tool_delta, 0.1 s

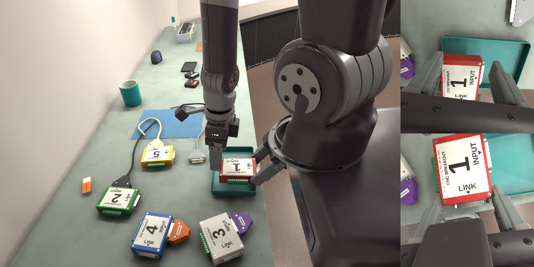R 98 490 473, -60 80 5, 12 3 99, 69. L 3 451 492, -7 100 3, 22 -1 98, 68. Camera 555, -6 61 79, 100 10 0

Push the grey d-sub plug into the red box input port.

R500500500500500500490 L514514495497502522497
